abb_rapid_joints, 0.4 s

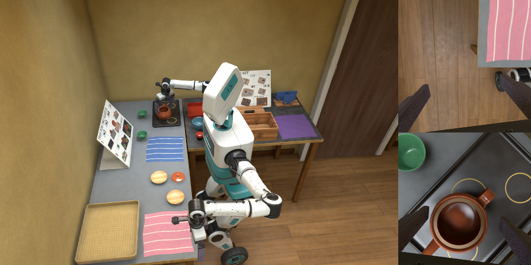R joints 108 106 -105 85 -103 83 43, 290 -715 881, 10 -18 -98, -89 -45 -1, 128. L joints 16 107 -6 102 108 -96 10, 341 506 1022, 0 0 -100, 0 -100 0, 128. Torso joints 326. Base. Camera 502 1143 2227, -20 -73 -65, -97 25 0
T_ROB_R: MoveAbsJ [108.3,105.7,-105.1,84.9,-103.0,83.0,43.3], vmax, fine, tool0;
T_ROB_R: g_MoveTo 127.7;
T_ROB_L: MoveAbsJ [15.7,107.0,-5.9,102.1,108.3,-96.4,9.9], vmax, fine, tool0;
T_ROB_L: g_MoveTo 128.0;
Set_torso [325.5];
Set_base [0.0,0.0,0.0];

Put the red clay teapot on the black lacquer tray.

T_ROB_R: MoveAbsJ [104.3,104.2,-111.7,85.0,-102.2,74.3,48.7], vmax, fine, tool0;
Set_base [-0.1,0.1,0.0];
